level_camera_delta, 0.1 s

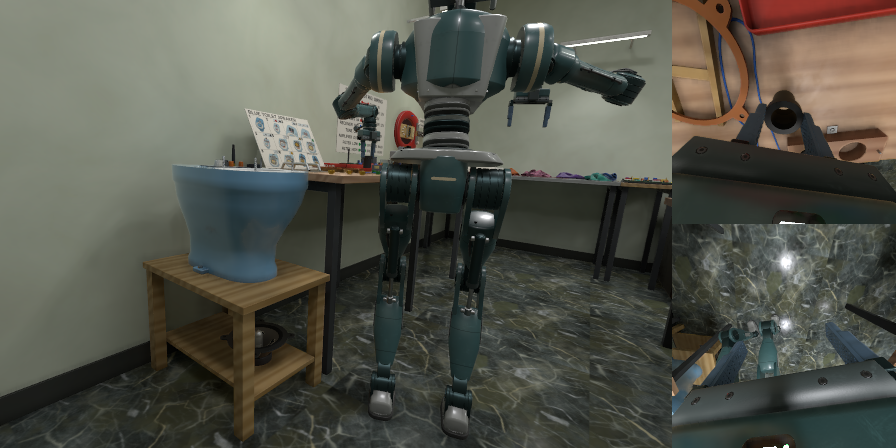R 711 -177 1318, 0 100 -1, 96 0 -27, 110. L 156 -39 1718, 0 100 -1, 84 0 54, 48. Base. Camera 846, 1 18 98, 100 -5 0

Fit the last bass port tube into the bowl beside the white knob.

R500500500500500500500 L494484496500517500486 B500500500
